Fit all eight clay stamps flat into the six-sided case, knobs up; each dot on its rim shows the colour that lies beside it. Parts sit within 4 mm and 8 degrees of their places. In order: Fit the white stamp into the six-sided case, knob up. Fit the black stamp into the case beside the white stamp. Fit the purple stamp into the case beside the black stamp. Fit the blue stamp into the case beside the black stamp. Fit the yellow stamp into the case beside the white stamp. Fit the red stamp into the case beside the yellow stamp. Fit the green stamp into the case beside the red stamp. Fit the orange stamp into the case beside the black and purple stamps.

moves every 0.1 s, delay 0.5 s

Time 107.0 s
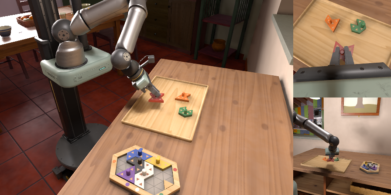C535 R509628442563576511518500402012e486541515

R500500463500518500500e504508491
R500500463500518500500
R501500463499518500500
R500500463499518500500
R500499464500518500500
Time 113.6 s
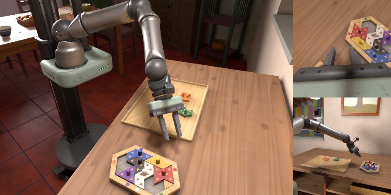C535 R519627377524575439407500463036e489551497

R515504545500495500500
R514507541500496500500
R512509537500497500500
R509510528
R507510519
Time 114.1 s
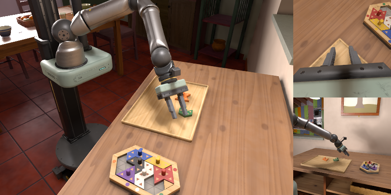C535 R529627404530574440410500455036e487546518

R504506509500500500500
R501502503
hold
R500500500
R500500499
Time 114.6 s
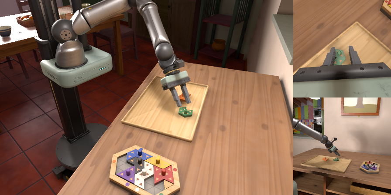C535 R536631426534574442414500450036e484545533

R501505497
R503511495
R504513494
R503512494
R502511496
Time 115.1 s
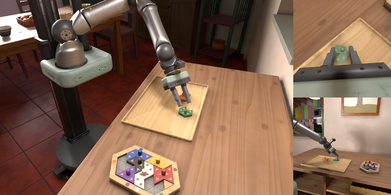C535 R537632428534574442414500450036e483546535

R502509497e503502493
R502505498e502499493
Re500498498
R500500500
R500500500500500500464
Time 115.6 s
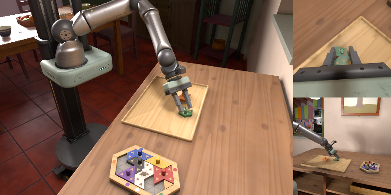C535 R538638425534574442414500450036e486551532

R500500500
hold
hold
R500499500
R500495500
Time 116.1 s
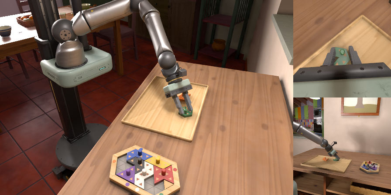C535 R538640425534574442414500450036e487551530

R500490500
R500481500
R500472500
R500463500
R500461500
R499474499
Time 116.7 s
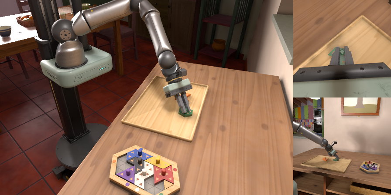C535 R539639425534574442414500450012e486550530

hold
hold
hold
R500500500 B500500499
B500500490
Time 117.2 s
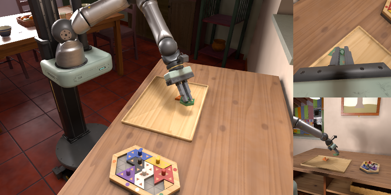C535 R539623425534574442414500450012e482541532

B500500475
B500500458
B500500445
B500500437
B500500436
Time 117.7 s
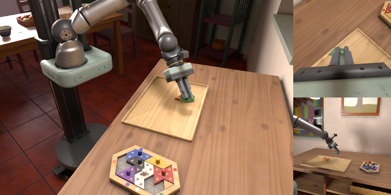C535 R538621424534574442413500450012e482540532

B500500441
B500501451
B500501465
B500500483
hold
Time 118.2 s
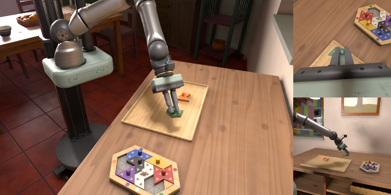C535 R519621398522574436406500467012e484540517

hold
hold
hold
R500501489500498500500
R500502477500495500500
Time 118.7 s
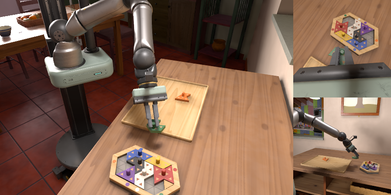C535 R502621382513574434402500480012e483540502

R500502466500489500500
R501502460500484500500
R501502455500481500500
R501503454500480499500
R501503455500481499500
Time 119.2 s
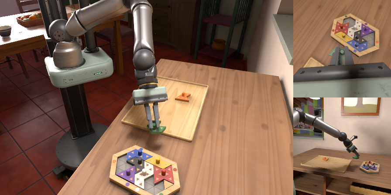C535 R503621379515574434402500478012e483540501

R500503457500482500500
R501503465500485500500
R500505472500488499500
R500507478500491499500
R500510482500493500500
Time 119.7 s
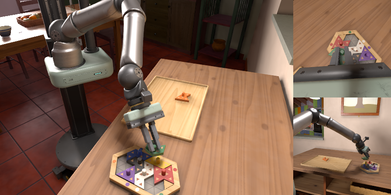C535 R503623356534574442414500449012e479540475

R501513488500496500500
R500516492
R499517495
R500515498
R500510500
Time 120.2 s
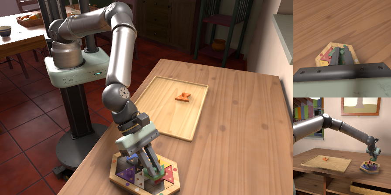C535 R502626339547574452428500431012e472549453

hold
hold
hold
R500501500
R500502500
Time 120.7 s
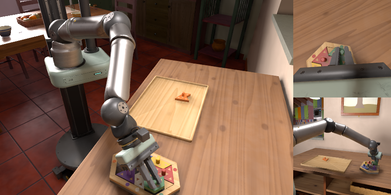C535 R503634336548574453430500429012e470556447

R500504500
R500505500
R500506500
R500506500
R500504500
R500503500
hold
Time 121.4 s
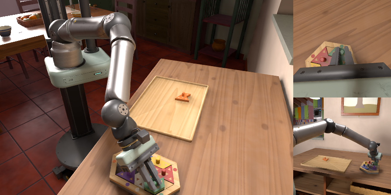C535 R503635336548574453430500429012e470557447

hold
hold
R500500500500500500512
hold
hold
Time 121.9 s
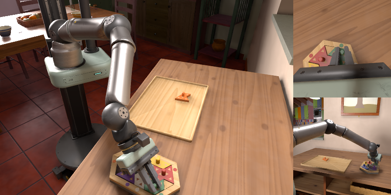C535 R503638336548574453430500429012e470559447

hold
R500495500
R500485501
R501479504
R503479510
R506483519
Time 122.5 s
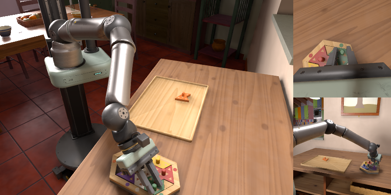C535 R503638336548574453430500429024e470559447

R508488527499501499500
R510493535498501498512
R512496544498502498500
R513498549497503498500
R514499550497503498500
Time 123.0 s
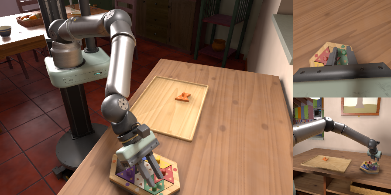C535 R503630338548574453430500429024e471553450

R514499550498503498500
R514499550498503498500
R514499550
R515499550499502499500
R514500550499503499500
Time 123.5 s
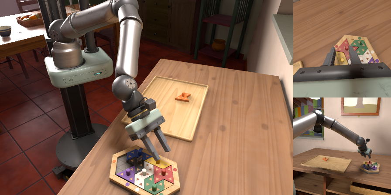C535 R509626359549570448427500431036e478543469

R515501551500503500500
R514500550501503500500
R514500550501503501500
R514501550502503502500
R515501551502503502500
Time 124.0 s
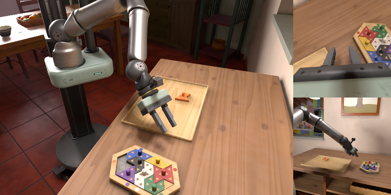C535 R517625386548567444424500435036e482537496

R515502550503503502500
R515502551503503502500
R514502550504503503500
R515503551504503503500
R514506548504502503500
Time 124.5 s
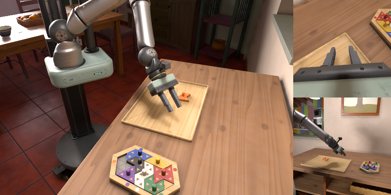C535 R525626414545568442421500439036e478532519

R514510548504502502500
R511511538
R508511528501500501500
R504509516
R502504506
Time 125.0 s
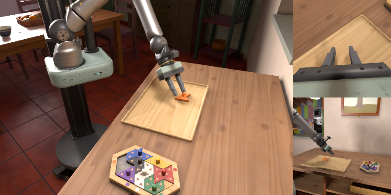C535 R533627442538573443417500444036e469522526

hold
hold
hold
hold
R501506497
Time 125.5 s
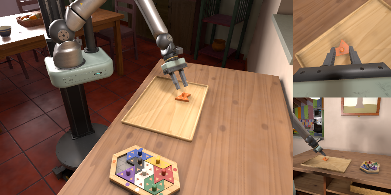C535 R539632461535576446416500446036e468522530

R503511495
R504513494
R503512494
R503512495
R503509496
R501505498
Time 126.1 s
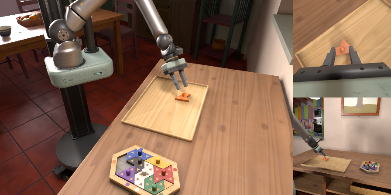C535 R539633461535576446416500445036e469523530

hold
R500500500
R500500500500500500464
hold
hold
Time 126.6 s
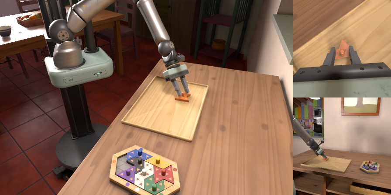C535 R541640458535576446416500446036e473529530

hold
R500499500
R500496500
R500490500
R500481500
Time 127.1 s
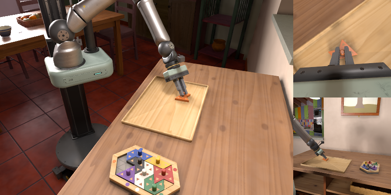C535 R541640458535576446416500446012e473529530

R500475500
R500482500
hold
hold
hold
R499492497
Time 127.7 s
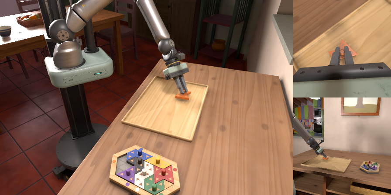C535 R541636458535576446416500446012e471525528

R497484494
R491484487
R487488480500498500500
R482493472500494500500
R478496466500492500500
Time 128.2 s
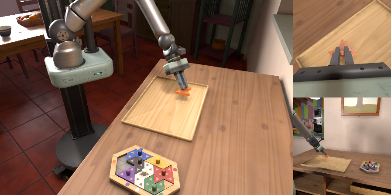C535 R541631458535576446416500446012e469521526

R475499461500490500500
R473500458500489500500e505502484
R472500457500489500500e506502478
R473500457500488500500
R473500458500488500500
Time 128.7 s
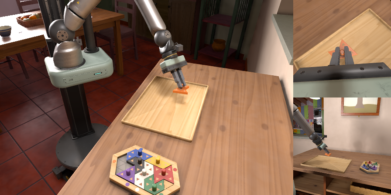C535 R535624449537576447419500442012e465515521

R473500457500489500500
R473500457500488500500e504504458
R473500457500488500500e501505455
R472499457500489500500e500508455
R472500458500489500500e499510454
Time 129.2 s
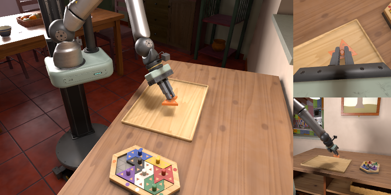C535 R520624426548576456432500426012e467516511

R472500457500488500500e503518457
R472500457500488500500e505525459
R473500458500488500500
R473499457500489499500e497525455
R473500457500489499500e496529456
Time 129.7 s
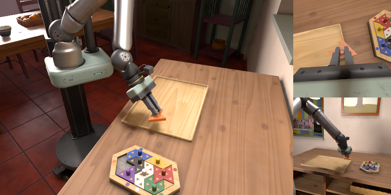C535 R505624402556576468450500413012e469519489

R474501460499490500500e490526457
R477504466499493500500
R482508472500496500500
R489514481500498500500
R492517488
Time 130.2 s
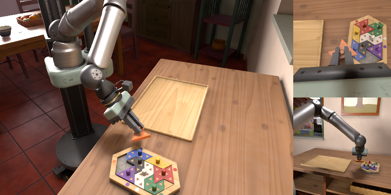C535 R489624379562576481471500404012e469531465

R496517495
R499516498
R500510500
hold
hold
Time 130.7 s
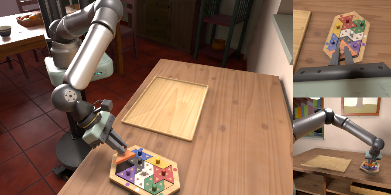C535 R478628362563577489483500401012e463543446

hold
R501501500
R501502500
R500504500
R500505500
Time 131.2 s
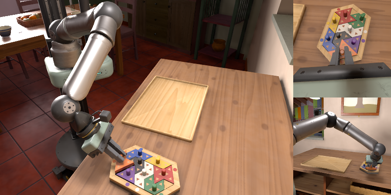C535 R477634360564576489483500401012e463547444

R500506500
R500506500
R500504500
R500502500
R500501500
hold
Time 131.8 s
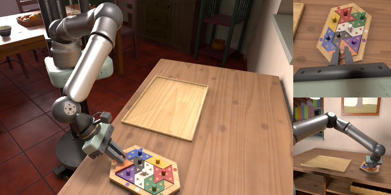C535 R477636360563576489483500401012e463548443

hold
hold
R500500500500500500512
hold
hold
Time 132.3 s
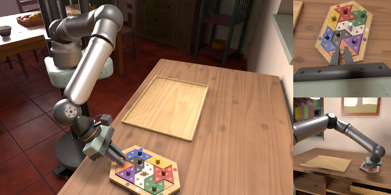C535 R478638360563576489483500401012e464549443

hold
R500496500
R500487500
R499482501
R499481501
R499483502
R497484505
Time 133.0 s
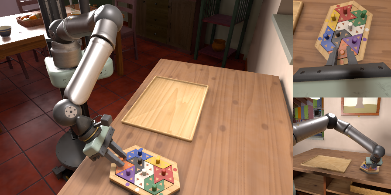C535 R478638360563576489483500401024e464549443

R495484509
R494484512
R492483516500499500540
R489482520500500500540
R487479524500500500540
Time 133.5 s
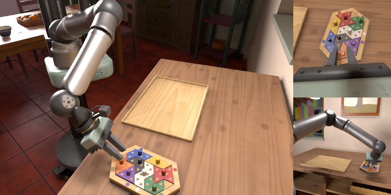C535 R477630361563576489483500401024e463544445

R485477527501500500530
R486479525
R490485519
R494491511
hold
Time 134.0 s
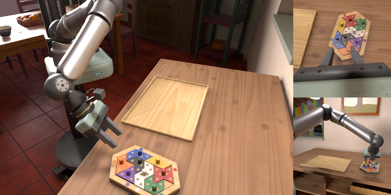C535 R473620369564576488483499401060e463535452

R500500501
hold
R500500500
hold
hold
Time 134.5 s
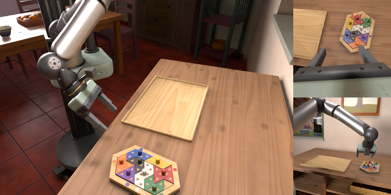C535 R467611380564576489483500402090e462525460

hold
hold
hold
hold
hold
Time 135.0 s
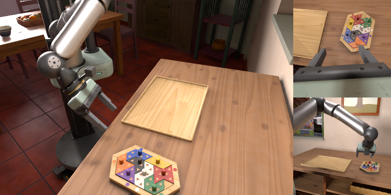C535 R467611380564576489483500401090e462524461

hold
hold
hold
hold
hold
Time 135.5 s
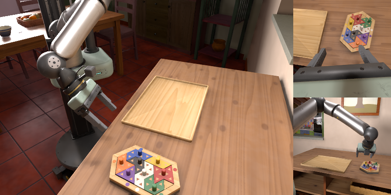C535 R467611380564576489483500401090e462524461

done
